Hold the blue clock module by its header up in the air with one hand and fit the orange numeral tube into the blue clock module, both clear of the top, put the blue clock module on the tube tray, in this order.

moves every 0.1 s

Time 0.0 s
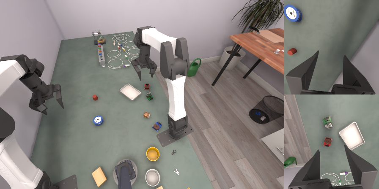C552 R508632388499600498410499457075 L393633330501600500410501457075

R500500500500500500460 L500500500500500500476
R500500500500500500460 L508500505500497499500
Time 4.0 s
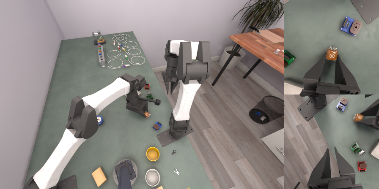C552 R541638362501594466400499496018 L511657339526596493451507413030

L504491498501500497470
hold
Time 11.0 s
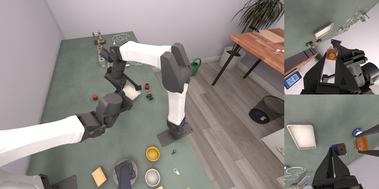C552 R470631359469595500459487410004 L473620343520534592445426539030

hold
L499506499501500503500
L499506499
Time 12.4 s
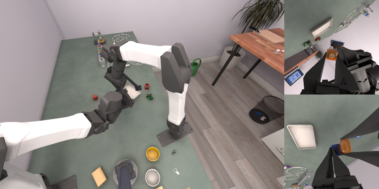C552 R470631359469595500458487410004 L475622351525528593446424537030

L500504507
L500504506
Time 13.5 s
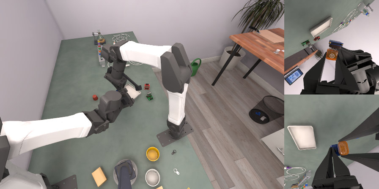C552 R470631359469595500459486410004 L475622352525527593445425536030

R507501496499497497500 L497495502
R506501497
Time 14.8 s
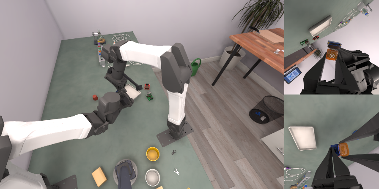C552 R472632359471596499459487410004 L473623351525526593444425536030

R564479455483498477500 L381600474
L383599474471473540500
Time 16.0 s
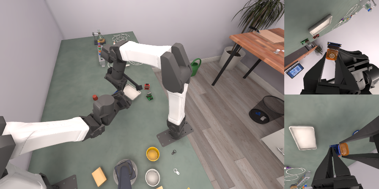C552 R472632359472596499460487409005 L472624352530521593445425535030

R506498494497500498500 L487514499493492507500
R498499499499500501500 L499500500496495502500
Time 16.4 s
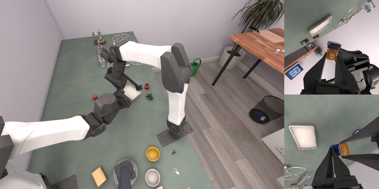C552 R471632359471596500459488409004 L473622352529521593444425535030

R491501503501500503500 L511486499500501497500
R498500500500500501500 L499498500498498500500
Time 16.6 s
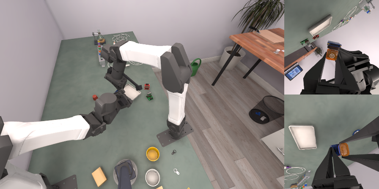C552 R471632359470596500460488409004 L474622352529522593444425535030

R499500499499500500500 L496501500498497501500
R500500499
hold
L496501500
R501500498 L494504500498497502500
R508498493497500497500 L484516500495494506500
R516495486495499494500 L471531498492491512500
R525493479492499491500 L456546496488487517500
R534491472490499488500 L440560493484483523500
R543488466487498485500 L424574489480479529500
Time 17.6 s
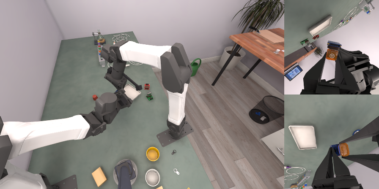C552 R471632359471596500460488409004 L473623352528523593444425536030

R552484461485498482500 L407587485477476534500
R561481454482498479500 L390598480473473540500
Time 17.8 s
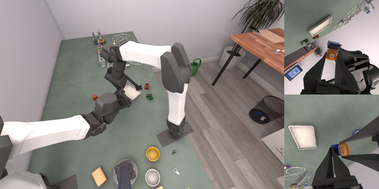C552 R472632359471596499460487409004 L473624352528523593444425536030

R569478448480498476500 L376608475469470545500
R572477445479497475500 L371611473468469547500
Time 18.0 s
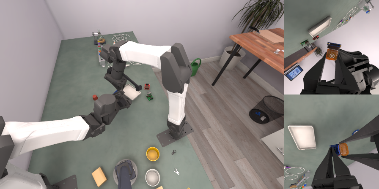C552 R472631359471596499460487409004 L471625352528524593445424536030

R575476444479498474500 L371610472468469547500
R576476443478498474500 L371610471467468548500
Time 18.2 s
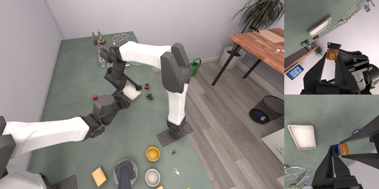C552 R472631359471596499461487409004 L471626351529523593446424536030

R576475443478498473500 L371609471467468548500
L372609471467468548500
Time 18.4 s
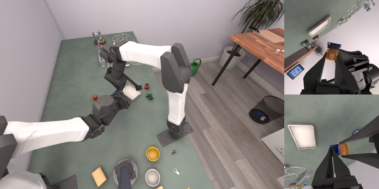C552 R472631359471596499461488409004 L470626352529522593447423535030

L373609470467468548500
L373608470
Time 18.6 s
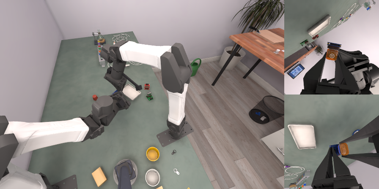C552 R472631359471596499461488409005 L470626352530521593447423535030

L373607470465465548500
L373606470464464547500
R575476443478499474500 L375603471464463546500
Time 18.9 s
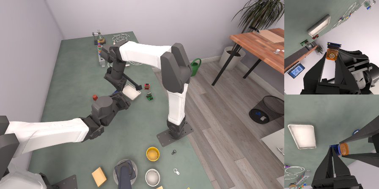C552 R472631359471596500461488409005 L470626352531521593447423535030

R567479449480499476500 L389593476467466541500
R558482456483499479500 L404583481471469536500
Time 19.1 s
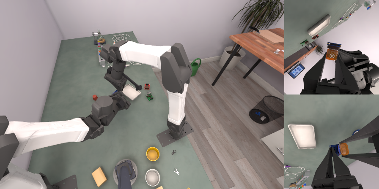C552 R472631359471596500461488409005 L471626352530521593447423535030

R549486462485500483500 L421571486475473530500
R539489469488500486500 L437558491479477523500
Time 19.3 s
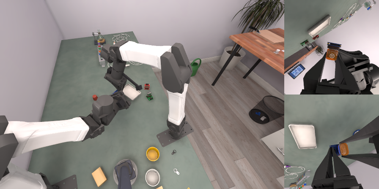C552 R472631359471596500461488409005 L471625352530521593447423535030

R530492475491500490500 L454544495483481517500
R521495482493500493500 L470530498488485511500
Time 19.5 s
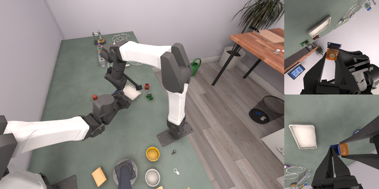C552 R472632359471596500460488409004 L471624353530522593447423535030

R511497489496500496500 L486515499492490506500
R503499495498500499500 L499502499496495501500
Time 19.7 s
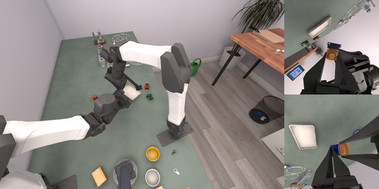C552 R471632359471596501460488409004 L472624353529522593446424535030

R497500499500500501500 L507494499499498498500
R493501503501501503500 L513486498502502495500
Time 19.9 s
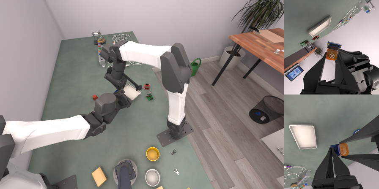C552 R471632360470596501460488409004 L473623353528522593445424535030

R489502506502501504500 L520479498504504493500
R487502508503501505500 L523475498505506492500
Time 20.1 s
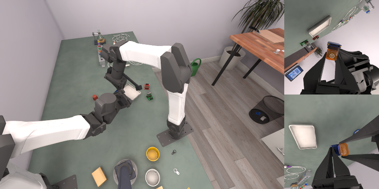C552 R471632360470595501460488409004 L473623352529522593445424535030

R492501504501500503500 L512485499503503495500
R498501499500500500500 L501497500499499499500
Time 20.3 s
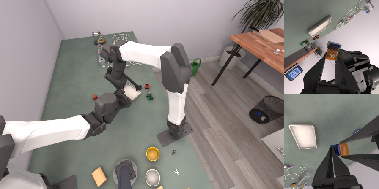C552 R471632360470595501460488409004 L473623352528522593445424534030

R500500498499500500500 L498500500499498500500
L497501500
R500500498
L498500500
R501500497 L496502501499498501500
R505499495498500498500 L483512502497496506500
R509497492497499497500 L468524504496493513500
R513495489496499496500 L452536506494489518500
R518494486495499495500 L436547507492486524500
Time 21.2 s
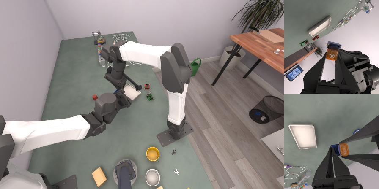C552 R470632360470595501460488409004 L472623353528522593445424534030

R523493482494498493500 L420555507490482528500
R530492477492498491500 L406563505487478532500
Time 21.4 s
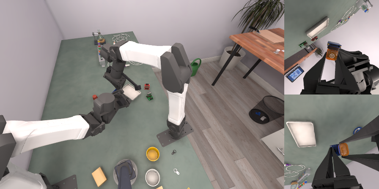C552 R469631361467594503460489409004 L470623354527521594448421533030

R539491470489498487500 L394570502484474535500
R548490463486497484500 L383577498480470537500
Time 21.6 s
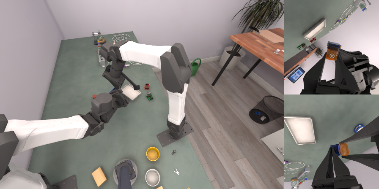C552 R467631362464593505461489409004 L467624355527520594450419531030

R558489456483497480500 L373582492477465539500
R567488449480497476500 L363588486474461541500
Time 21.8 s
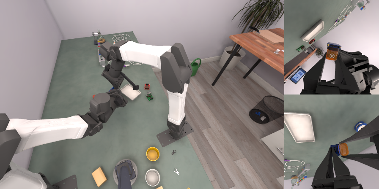C552 R465631363462592506461490409004 L465624356527519595453417530030

R576486442477496473500 L355594479471458543500
R584485436475496470500 L349598473468455544500
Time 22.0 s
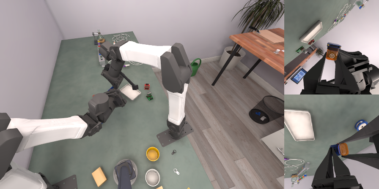C552 R465630364461592507461490408004 L464625357527518595455415529030

R589484432474496468500 L346601470467453544500
R592483429473496466500 L343604468465452545500
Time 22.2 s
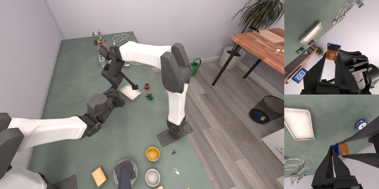C552 R464630364460592507462491408005 L462625357527518595456415528030

R594483427472497466500 L344605467465452546500
R594482427472497466500 L350602466465454545500
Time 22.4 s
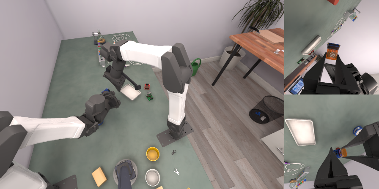C552 R474630357473596497461487409000 L443637357504531595462413530030

L417559465
R530491475
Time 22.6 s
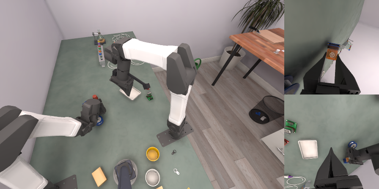C552 R485627349485598488460483410000 L424649352478543588472411536030

hold
R509498491496499498500
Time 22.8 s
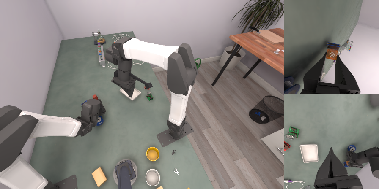C552 R487626347489598485459482411000 L424649351477543587473411537030

L494513489493499505500
hold
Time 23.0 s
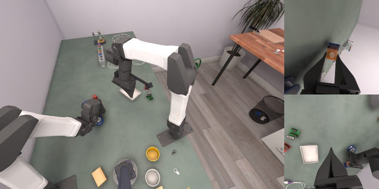C552 R488626347490598484459481411000 L424649351477543587474411537030

hold
R500500500500500500500 L500500500500500500500
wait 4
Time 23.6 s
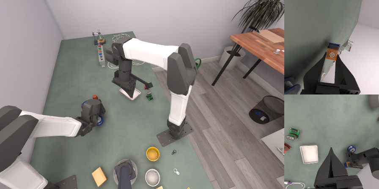C552 R488626347490598484459481411000 L423649351476543587474411537030

R500500500500500500516 L505492501498501495500
R499500502500500501500 L509482502497501490500
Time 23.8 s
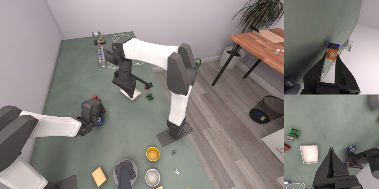C552 R488626347490598484459481411012 L423649351476543587474411536030

R491501512500498506500 L515470502496500485500
R483502523500496513500 L523459504497500480500
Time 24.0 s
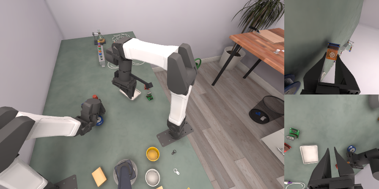C552 R488626347490598484459481411016 L424647351478545586471412539030

R479502533500495517500 L534457510499500475500
R477502542501494520500 L544463514500499473500
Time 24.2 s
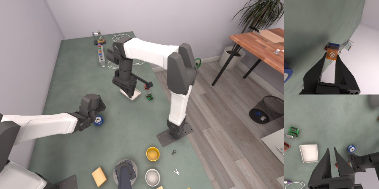C552 R487626349486598484460479411016 L427641353481546587463415537030

R477501547502494521500 L554476515499500471500
R479500548504494521500 L561486515498500470500
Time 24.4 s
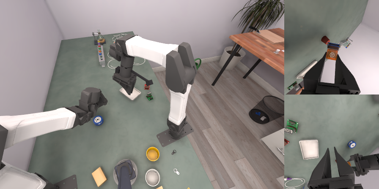C552 R485627355479596484463477410016 L432635356486546588454419536030

R482498548504494520500 L564491514497500470500
R484497548505494520500 L566496514496500470500
